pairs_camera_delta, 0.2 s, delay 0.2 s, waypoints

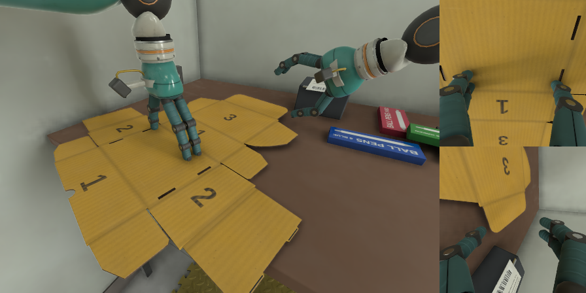R 169 -132 450, -53 8 85, -34 -93 -13, 90, tips 0 -54 145, 12 53 147, -12 53 146. L -103 -22 393, 1 83 56, -68 -40 61, 126, tips 0 75 145, 12 -74 147, -12 -74 147. Base. Head 13 34. Camera 996, 0 -83 -56

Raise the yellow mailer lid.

R: position x=-3 y=+14 z=+13 rotation rx=-0.9 ry=+0.4 rz=-0.4 grip=-1 thumb thumb_x=+0 thumb_y=+0 thumb_z=+0 index index_x=+0 index_y=+0 index_z=-1 | L: position x=-1 y=+14 z=+7 rotation rx=-0.2 ry=+0.5 rz=+0.8 grip=-8 thumb thumb_x=+0 thumb_y=-7 thumb_z=+3 index index_x=+0 index_y=+8 index_z=+3 middle middle_x=+0 middle_y=+6 middle_z=+3 | base forward=+0 left=+0 turn_left=+0.0 | head pan=-0.6 tilt=-0.1
